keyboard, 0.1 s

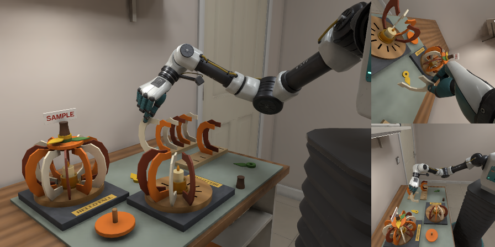R -123 225 925, -34 94 9, -48 -9 -88, 0, tips 15 39 125, 16 54 126, 7 44 65, -10 42 58, -22 41 53. Base. Camera 422, 0 25 97, 100 -1 0

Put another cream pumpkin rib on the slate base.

> d2 r1 s23 q2
